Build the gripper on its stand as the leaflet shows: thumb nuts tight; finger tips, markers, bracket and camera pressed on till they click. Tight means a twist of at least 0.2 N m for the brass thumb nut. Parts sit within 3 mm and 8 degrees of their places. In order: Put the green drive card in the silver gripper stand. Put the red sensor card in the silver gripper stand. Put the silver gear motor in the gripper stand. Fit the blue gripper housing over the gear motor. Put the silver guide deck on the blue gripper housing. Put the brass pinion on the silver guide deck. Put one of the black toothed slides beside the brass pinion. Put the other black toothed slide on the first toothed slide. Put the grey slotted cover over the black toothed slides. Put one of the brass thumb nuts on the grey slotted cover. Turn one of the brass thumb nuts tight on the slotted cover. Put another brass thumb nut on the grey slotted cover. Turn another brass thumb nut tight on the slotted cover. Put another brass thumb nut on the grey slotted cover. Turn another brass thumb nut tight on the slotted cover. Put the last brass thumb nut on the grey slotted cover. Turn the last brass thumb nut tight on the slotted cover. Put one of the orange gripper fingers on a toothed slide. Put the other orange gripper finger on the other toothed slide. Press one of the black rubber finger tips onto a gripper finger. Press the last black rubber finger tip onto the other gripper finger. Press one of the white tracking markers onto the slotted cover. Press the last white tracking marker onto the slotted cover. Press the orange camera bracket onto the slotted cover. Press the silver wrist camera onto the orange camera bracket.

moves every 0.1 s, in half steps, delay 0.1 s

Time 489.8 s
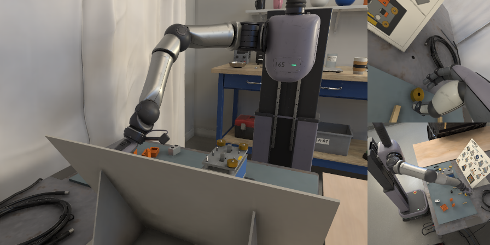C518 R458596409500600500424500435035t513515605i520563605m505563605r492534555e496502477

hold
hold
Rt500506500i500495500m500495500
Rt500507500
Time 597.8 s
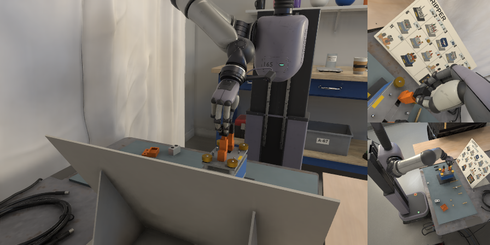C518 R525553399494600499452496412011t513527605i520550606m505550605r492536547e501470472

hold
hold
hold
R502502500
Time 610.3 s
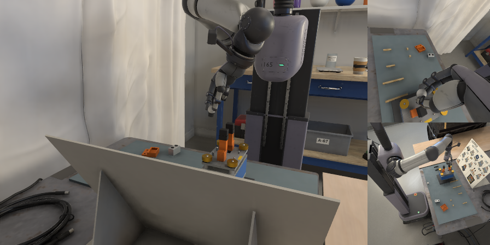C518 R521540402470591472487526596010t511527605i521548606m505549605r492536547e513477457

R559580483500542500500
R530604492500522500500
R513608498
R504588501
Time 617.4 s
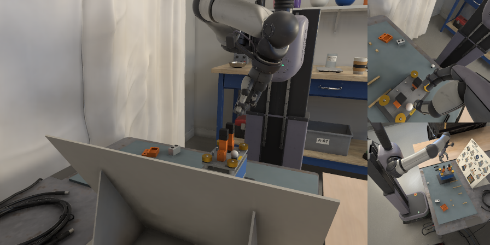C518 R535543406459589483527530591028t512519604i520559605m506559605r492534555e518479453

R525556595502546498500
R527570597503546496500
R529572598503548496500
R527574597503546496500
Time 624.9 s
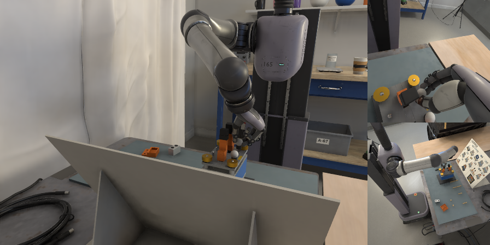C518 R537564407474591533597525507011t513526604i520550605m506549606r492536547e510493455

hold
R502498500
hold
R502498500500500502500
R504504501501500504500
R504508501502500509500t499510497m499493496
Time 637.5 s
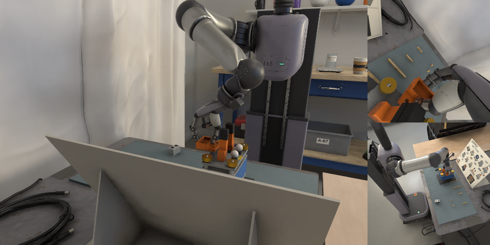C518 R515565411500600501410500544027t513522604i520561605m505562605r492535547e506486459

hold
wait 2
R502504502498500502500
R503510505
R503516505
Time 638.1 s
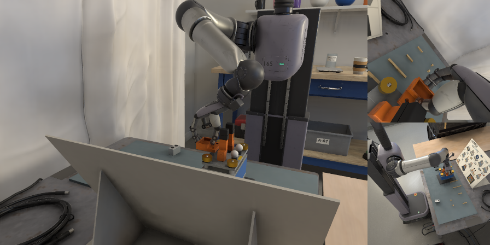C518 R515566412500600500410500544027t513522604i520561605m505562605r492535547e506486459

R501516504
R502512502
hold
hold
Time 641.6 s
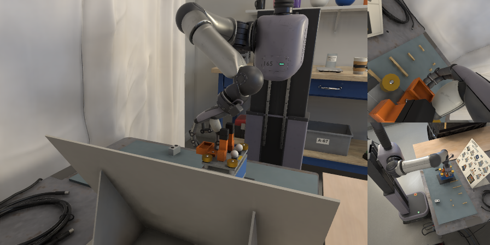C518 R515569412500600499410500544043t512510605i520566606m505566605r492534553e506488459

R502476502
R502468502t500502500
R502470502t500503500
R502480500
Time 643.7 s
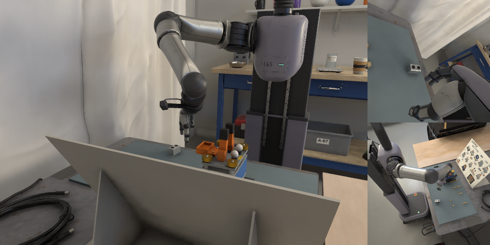C518 R501577449500600499495501600054t513506605i520573606m505573605r492534556e486492483

R464554595502580500500
R468548585500572500500
R476538567500554500500
R484526548500538500500
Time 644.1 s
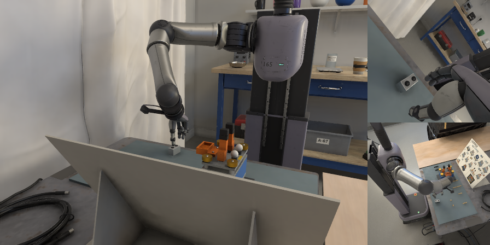C518 R494587465500600500543500590054t513506605i520573606m505573605r492534556e481498500

R493514525500522500500
R498506510
hold
hold
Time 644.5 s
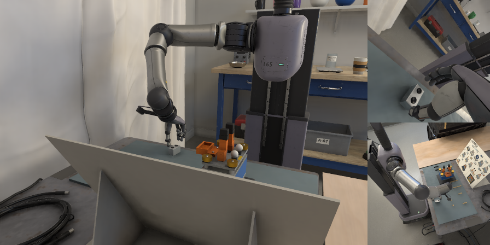C518 R492590472500600500559500581054t513506605i520573606m505573605r492534556e480500507

hold
R500512498500498500500
R500524498
R500532498
R500532500
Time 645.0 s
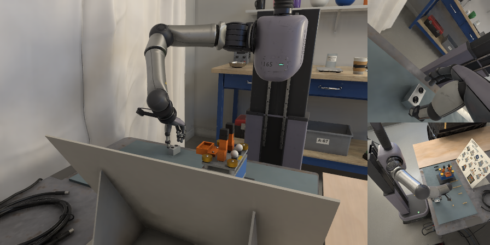C518 R492592471500600500558500581054t513506605i520573606m505573605r492534556e480500505

R502520500
hold
R502502500
R502500500t500504500i500497500m500496500
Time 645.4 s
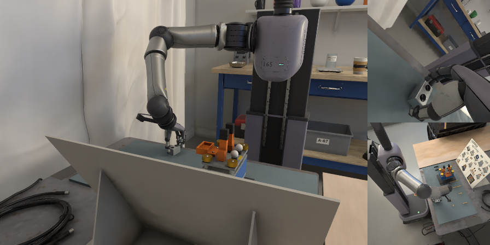C518 R492597471500600500558500581054t513506605i520573606m505573605r492534556e480502503

Rt500512500i500489500m500488500
Rt500512500m500488500
Rt500506500i500490500m500495500
Rt500500499i500499499
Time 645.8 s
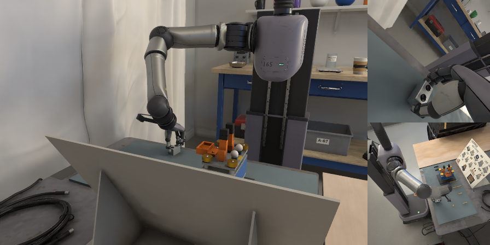C518 R492597471500600500558500581039t513513605i520565606m506565606r492534556e480502503

Rt500506499i500497499m500497499r500500499
Rt501513498i500496499m500494498r500500497
Rt501516497i499493499m500493498
hold
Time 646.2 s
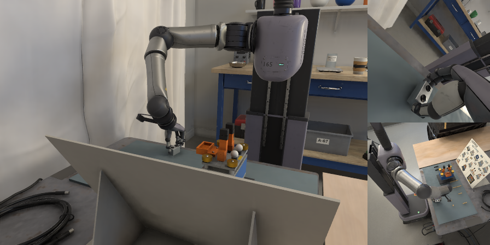C518 R492597471500600500558500581039t513513604i520564605m506564605r492534555e480502503

Ri499492499m499492498r500500498
Rr500500498
Rr500500498
Rr500500498
hold
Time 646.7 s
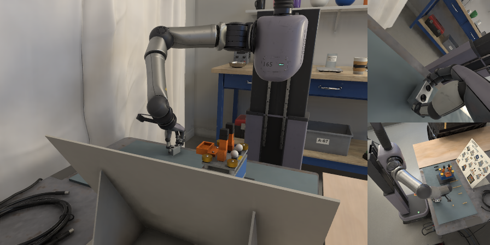C518 R492597471500600500558500581037t513514604i520564605m505564605r492534551e480502503

R502496500t501515498r500500498
R503482496
R506464489500498500500
R515448464500496500500r500501498
R527438438500494500500
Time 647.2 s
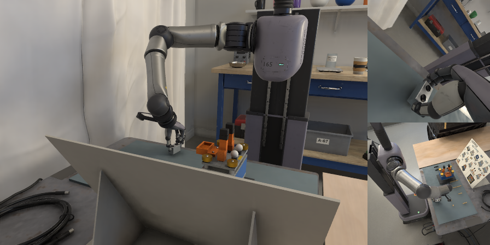C518 R492594471500600500558500582037t513514605i520564605m505564605r492534549e480501504

R536432413500492500500
R543430401500492500500
R544428395500492500500r500501500
R544428395500490500500
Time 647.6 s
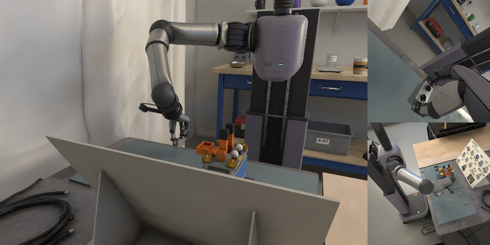C518 R497583458500600500554500584037t513514605i520564605m505564605r492535547e482497495

R546428395500490500500
R546430395500490500500
R546430395500490500500
R546430395500490500500
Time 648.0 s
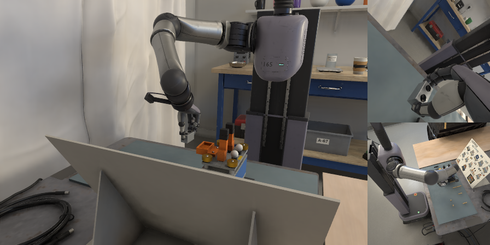C518 R504571439500600500549500587037t513514605i520564605m505564605r492536547e487492481

R546430395500490500500
R545436399500492500500
R537464418500494500500
R529496441500494500500
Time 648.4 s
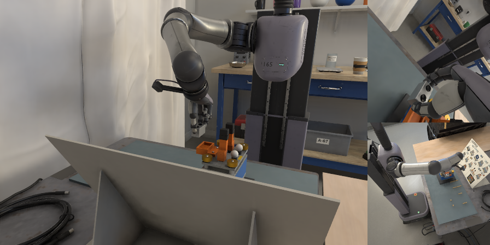C518 R512559420500600501544499590037t513514605i520564605m505564605r492536547e498490466

R517524469
R507532485
R503524496
R502512500
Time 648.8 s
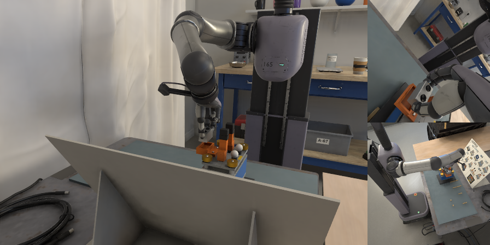C518 R515561412500600501542499591037t513514605i520564605m505564605r492536547e505494459

R502502502498500502500
hold
Rt500515497m500492498
R502498500
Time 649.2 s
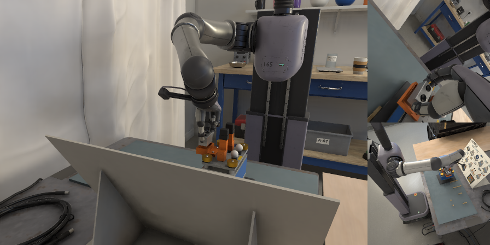C518 R515562412500600500542500591037t513514605i520564605m505564605r492536547e505495459

R502500500
R502506500498500500500
R502512502494502499500
R502516502
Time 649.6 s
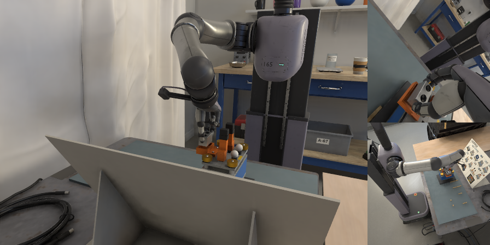C518 R515563412500600500542500591037t512514604i520564605m505564605r492536547e505495459

R502516502
hold
hold
hold
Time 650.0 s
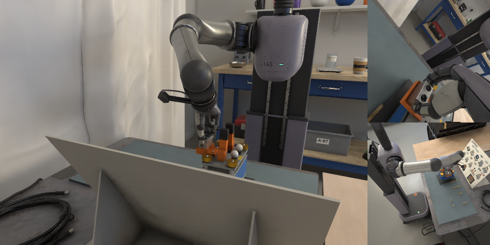C518 R515565413500600497543502590037t512514604i520564605m505564605r492536547e504495459

hold
R502506500t501518496i499491498m500490497
R502512500t502527493i499486497m500486496
R502516500t503528492m500485495
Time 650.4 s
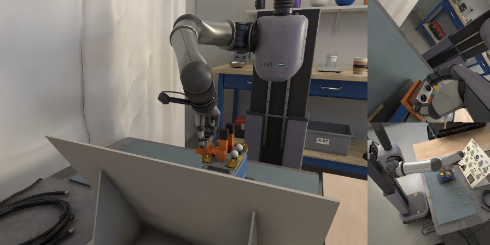C518 R515566413501600497543502590037t512514604i520564605m505564605r492536547e504496459

R502518500t503529491i499486497
R502518500
hold
R500506500
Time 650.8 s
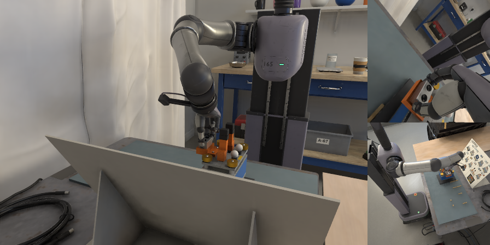C518 R515567413500600497543503590036t512514604i520563605m506563605r492536547e504496459

R500496500
R500490500
R502488500
R502488500
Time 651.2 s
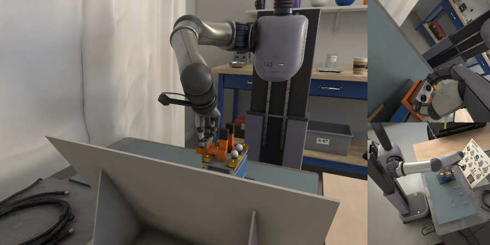C518 R515566413501600498543502590036t512514604i520563605m506563605r492536547e504496459

hold
R502490500
Rt503529492i499485497
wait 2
R502496500
R502500500t502521495i499488498m499488497
Rt500507499i499496499m500496499
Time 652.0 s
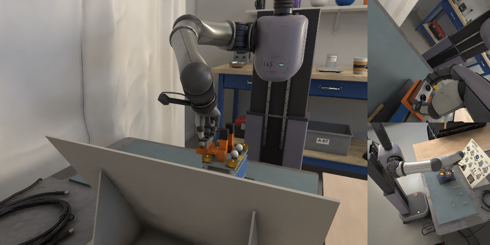C518 R515566412501600498543502590036t513515604i520564605m506564605r492536547e504496459

Rt500499500i500501500m500501500
Rt500498500i500502500m500502500
Rt500497500i500503500m500503500
Rt500496500i500504500m500504500
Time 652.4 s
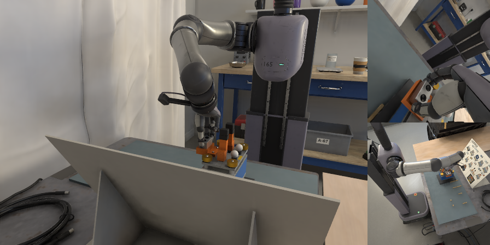C518 R515566412501600497543502590040t513513605i520565605m506566605r492536547e504496459

Rt500493500i500507500m500507500r500499504
Rt500496500i500504500m499504500r500498505
Rr500498506
Rm499499500r500499505
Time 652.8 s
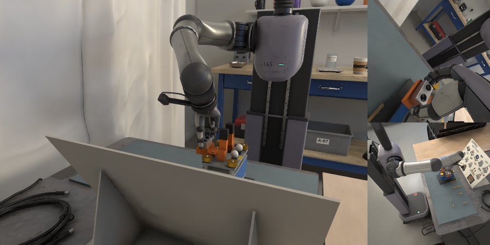C518 R515566412500600497543502590052t512507605i520571606m506571605r492535550e504496459

R502496502t500501500i500499500
R502482502
R502464500
R504440501
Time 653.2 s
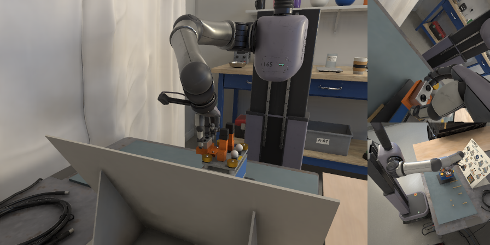C518 R515566413500600497543502590051t512508605i520571605m505571606r492534555e504496459

R504420501
R502406500
R502400500
R502402500
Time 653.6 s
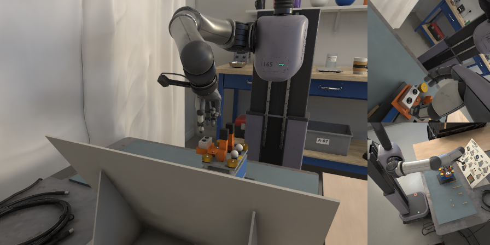C518 R515553412500600497543502590050t512508605i520571605m505571606r492534555e503489461

R504408501
R504426501
R502446500
R502470500
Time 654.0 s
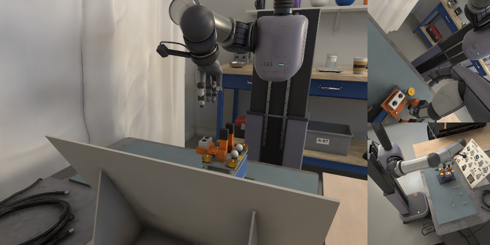C518 R515537412500600497543502590050t512508605i520571605m505571606r492534555e503482463

hold
hold
hold
hold
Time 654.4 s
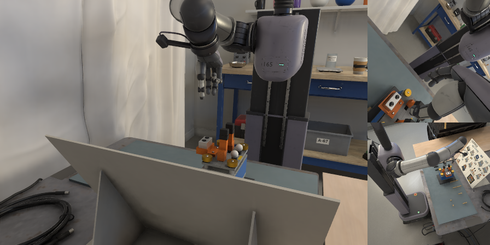C518 R515534412501600497543502590050t512508605i520571605m505571606r492534555e504481463

hold
hold
hold
hold
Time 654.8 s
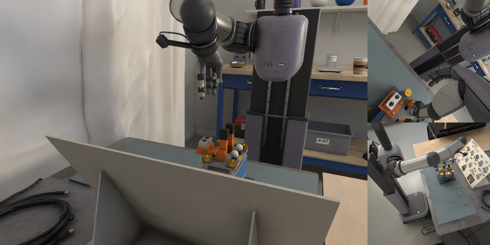C518 R515534412500600497543502590050t512508605i520571605m505571606r492534555e504481463

hold
hold
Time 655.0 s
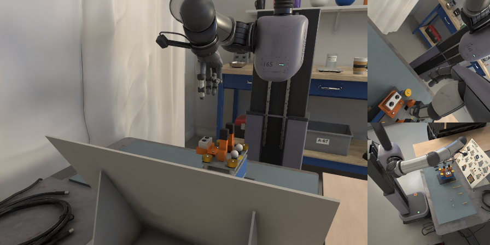C518 R515534412500600497543502590050t512508605i520571605m505571606r492534555e504481463

hold
hold
hold
hold
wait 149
done
